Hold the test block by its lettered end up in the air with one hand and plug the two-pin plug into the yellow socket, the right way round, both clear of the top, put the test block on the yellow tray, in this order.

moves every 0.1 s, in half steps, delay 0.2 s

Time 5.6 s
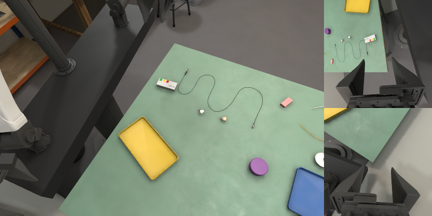C559 R411622265527593476501475403075 L484620408507588452420534550075

hold
R503502510498496503500 L510502497502502497500
R507506525497488508500 L523506492506506492496
R517510542495478514500 L536510487509512484500
R526516560494470518500 L549514479511516478500
R529524572497462522500 L563512474512520469500
R527530576499462526500 L572510471513522465496
R524532573498462528500 L575510470513522465500
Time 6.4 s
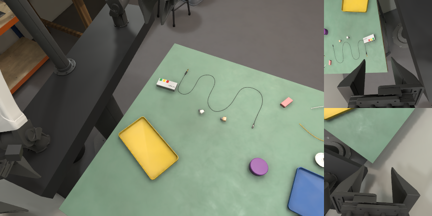C559 R415621269527593475511471405075 L484622406505589455422532554071

R522532572495462528497 L578508470513522465497
R521530567492464529500 L575508470513522465500
R522528562489464526500 L575510470513522465500
R524530556488466528500 L575510470514522463500
R526534550488466528500 L575512470514522463495
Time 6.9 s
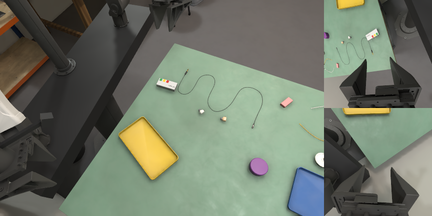C559 R424624283524594477545468417072 L494625401513591460435538566064

R532534545485468528500 L576512468514522466500
R541532536481468526500 L576510468514522466500
R553520533477466518500 L576510466514522466500
R564506531474466509497 L573510466514522466495
R574494533472464502500 L572510465514522466500
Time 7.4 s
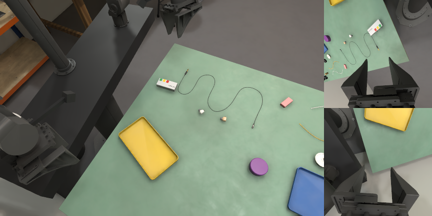C559 R431628295517596478570472434072 L502628397520591464447540575059

R578486538471464496500 L573510466514520466500
R580486542471462496500 L575508467514520466500
R577492547472462498500 L574508464514520466495
R575496550473460500500 L574510464514522466500
R573496552473456500497 L577512464514522466497
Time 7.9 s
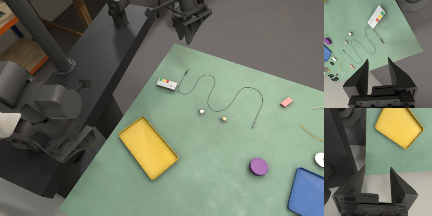C559 R440632306515595472588474460069 L511632392528591469462540583054

R574498555472454498500 L579514465516522467500
R574500555472452498500 L580514466516520467500
R574504558472450498500 L582512465516520467500
R575506560473450496500 L580510464516520467495
R577506564472450495500 L578510462516520467500
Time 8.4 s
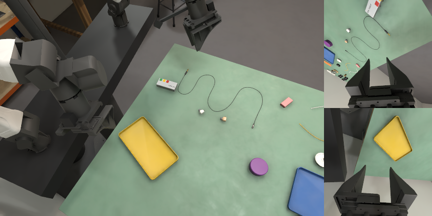C559 R450634318519591464597477492066 L522635386538588473478537590046

R575508568473450493500 L578512460517520466497
R578506570473450493500 L577514461517520466500
R578504570473450493497 L577516461519520467497
R579504571474448491497 L577516461518520468500
R580504574474448491500 L578514460518518468500
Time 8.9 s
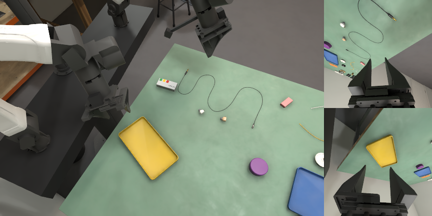C559 R458637329527587459596480521066 L531638382546585476492532595038

R577506574473448490500 L576512458518518468500
R577508574473448490500 L575512457519518467495
R579508576473448490500 L576512456519518467500
R577506574473448490500 L576514458520518468497
R579506576472448488500 L578514460520516468500
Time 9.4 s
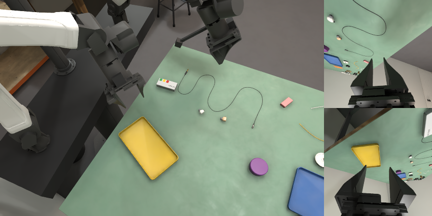C559 R469640343541581457584485553063 L542642375556580479506521597030

R579504578473446486497 L579514461520516468496
R580506581472446485500 L578516460520514468500
R580504584472446485500 L576518458520514468500
R582506585473448483500 L579526465518512471500
R583510586474448481500 L581538476516510474500
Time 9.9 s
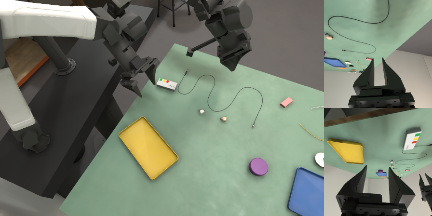C559 R478642354554574460567492574060 L551645370565574481516511598023

R582522575479456485500 L577544481
R580538564486466488500 L564548479506508487500
R570542547 L549542479501508491500
R556538535499486494500 L539530483
R540526526 L530518489
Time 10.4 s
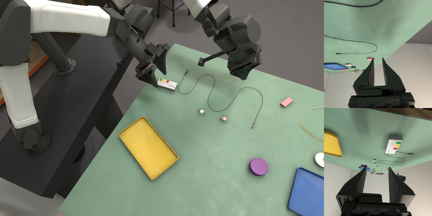C559 R489646366567567467544499590060 L562651365571568483523501597023

L527508490496502495500
hold
L521504491
hold
R516516509 L511524498498502499500
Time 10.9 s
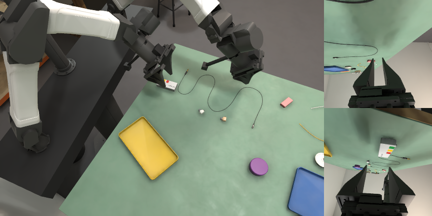C559 R494651369569565469540501592060 L564654364572567482524500597023

R514532505 L503544502500504503500
R517548504506500499500 L502560504499504502500
R518566503508500499500 L503572507496504499500
R514580500508500499500 L503584510497502498500
R508584499507500500500 L506586509495502497500
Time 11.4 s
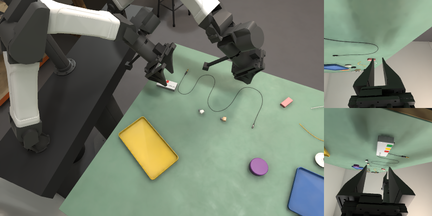C559 R496651371571564471539498592060 L565654363573566481525501597023

R506576502 L509576504
R507562507 L508560499
R507548507 L507546497
R505540506506500499500 L503544500
L485560511504504508500
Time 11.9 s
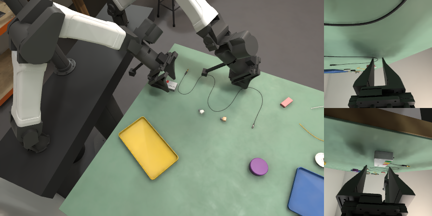C559 R497661370571564471540496592060 L565663364574565480524503597023

L464582523512504518500
L448602532518506527500
R497532498 L435620540521506532500
L432626545523508533500
L432626545
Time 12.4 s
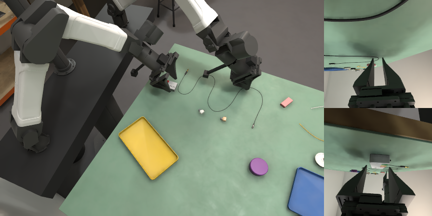C559 R498662372573563473540493591060 L566663363575563478525504597023

L432626545523506533500
hold
R493532495501500506496
R493534495
R493538495501500506460 L433624546522506535477
R493540495501500506460
R493538495501498506466
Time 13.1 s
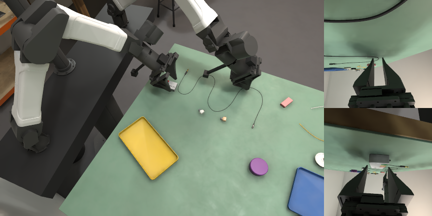C559 R498662372573563473540493591045 L566663363575563478526503597023

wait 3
R495498489502498504500 L448582532516504526500
R498462486503496502500 L464538519507504517500
R500440483507486500500 L483492507501504508500
R501424478510472500500 L497456500496504502500
R499422477511460498500 L505450496497504500500
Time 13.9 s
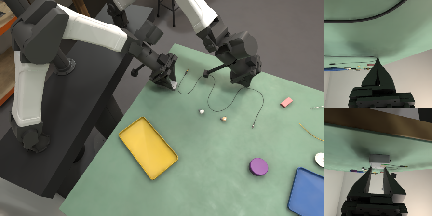C559 R498662372573563473540493592033 L566663363575563478526503597000

R500432483511448495500 L511454495497504500519
R499448492509442494500 L512460494
R495462497505436493500 L513468492497502500500
R494468501502434494500
R497466505499434494500
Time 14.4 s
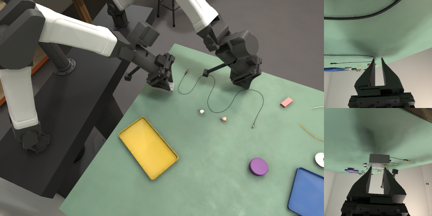C559 R496654365574565486524492597033 L566661363574563478526504596019

R495462507496434495500
R494464508492436497500 L504488501500502503500
R490464507490436500500
R488468506487438505500
R487478505483438510500
